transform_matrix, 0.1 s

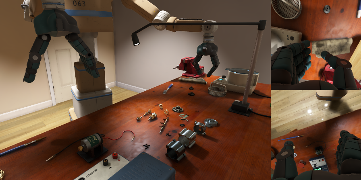R 662 -241 967, 0 0 -100, 0 100 0, 156, tips 0 -96 181, 43 93 184, 14 93 184, -14 93 184, -43 93 184. L 524 605 841, 2 1 -100, -86 -52 -2, 36, tips 0 32 181, 43 -30 184, 14 -30 184, -14 -30 184, -43 -30 184. Camera 1247 -300 1094, -83 46 -33, 48 87 0
right matrix: -1.000 -0.001 -0.003 0.662 -0.001 1.000 -0.003 -0.241 0.003 -0.003 -1.000 0.967; gripper: 0.156; thumb: 0.000 -0.096 0.181; index: 0.043 0.093 0.184; middle: 0.014 0.093 0.184; ring: -0.014 0.093 0.184; little: -0.043 0.093 0.184
left matrix: 0.518 -0.855 0.019 0.524 -0.855 -0.518 0.011 0.605 0.001 -0.022 -1.000 0.841; gripper: 0.036; thumb: 0.000 0.032 0.181; index: 0.043 -0.030 0.184; middle: 0.014 -0.030 0.184; ring: -0.014 -0.030 0.184; little: -0.043 -0.030 0.184

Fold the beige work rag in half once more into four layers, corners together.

left matrix: 0.517 -0.855 0.019 0.521 -0.856 -0.517 0.010 0.607 0.001 -0.021 -1.000 0.839
